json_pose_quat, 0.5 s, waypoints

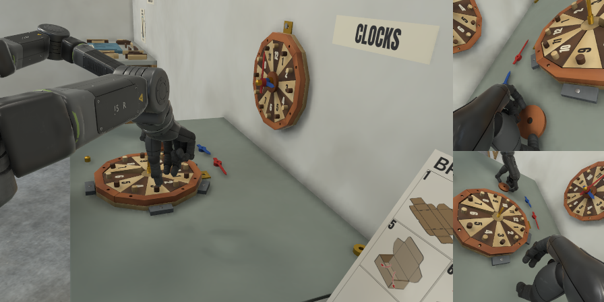R 415 -199 122, 0 0 -100, 64 77 0, 33, tips 15 23 124, 23 71 126, 6 71 125, -10 40 66, -21 39 60. L 484 218 7, -1 0 -100, -76 65 1, 30, tips 16 -16 108, 16 -78 109, 6 -44 70, -9 -40 63, -21 -40 56. Base. Camera 274 -843 455, 36 85 -39, 93 -37 5
{"right": {"position": [0.415, -0.199, 0.122], "rotation": [0.000, -0.340, -0.940, 0.001], "gripper": 0.033, "thumb": [0.015, 0.023, 0.124], "index": [0.023, 0.071, 0.126], "middle": [0.006, 0.071, 0.125], "ring": [-0.010, 0.040, 0.066], "little": [-0.021, 0.039, 0.060]}, "left": {"position": [0.484, 0.218, 0.007], "rotation": [0.004, 0.420, -0.908, -0.002], "gripper": 0.030, "thumb": [0.016, -0.016, 0.108], "index": [0.016, -0.078, 0.109], "middle": [0.006, -0.044, 0.070], "ring": [-0.009, -0.040, 0.063], "little": [-0.021, -0.040, 0.056]}, "base": [0.000, 0.000, 0.000]}

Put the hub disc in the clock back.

{"right": {"middle": [0.006, 0.072, 0.126], "ring": [-0.010, 0.039, 0.066], "little": [-0.021, 0.040, 0.059]}, "left": {"position": [0.479, 0.199, 0.075], "rotation": [0.003, 0.450, -0.893, -0.008], "gripper": 0.015, "thumb": [0.016, -0.023, 0.107], "index": [0.017, -0.071, 0.107], "middle": [0.006, -0.044, 0.067], "ring": [-0.010, -0.042, 0.059], "little": [-0.021, -0.041, 0.054]}}
